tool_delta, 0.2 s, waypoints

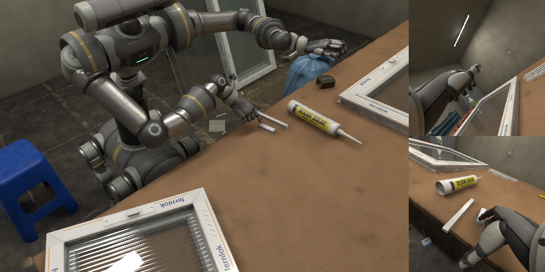R 132 795 1009, 24 93 28, 76 0 -64, 60, tips 12 -10 103, 13 89 104, 5 36 62, -9 34 56, -18 33 50. L 418 573 1008, 68 67 -30, -61 74 28, 0, tips 54 -80 67, 19 -67 88, 4 -71 93, -11 -66 89, -27 -58 77. Camera 1621, -4 66 75, 100 6 0

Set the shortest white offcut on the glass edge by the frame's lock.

R501507498500500500501t500500500i500500500m500500500l500500500 Lt500499500i500500500m500500500r500500500l500500500
